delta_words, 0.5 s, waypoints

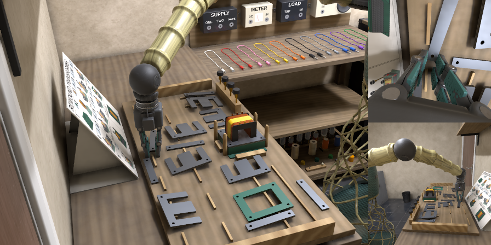R -132 690 1027, 0 100 0, 100 0 5, 19. Camera 728, -3 51 86, 100 5 0

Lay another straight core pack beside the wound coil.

R right 14 up 36 away 1 ccw 7 close 10
